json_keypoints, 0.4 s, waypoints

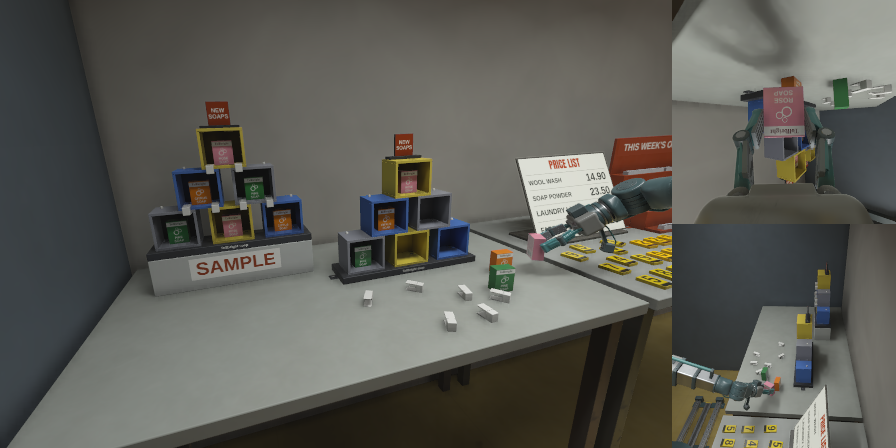R 706 119 87, 43 69 -58, -85 53 0, 50. Base. Camera 75 904 400, 92 -27 -27, -30 -95 -4
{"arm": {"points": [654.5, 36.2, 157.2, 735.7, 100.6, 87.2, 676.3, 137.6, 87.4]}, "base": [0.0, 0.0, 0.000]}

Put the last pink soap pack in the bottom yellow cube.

{"arm": {"points": [657.2, 146.3, 199.3, 754.9, 180.5, 129.8, 713.4, 233.3, 130.0]}, "base": [0.0, 0.5, 0.000]}
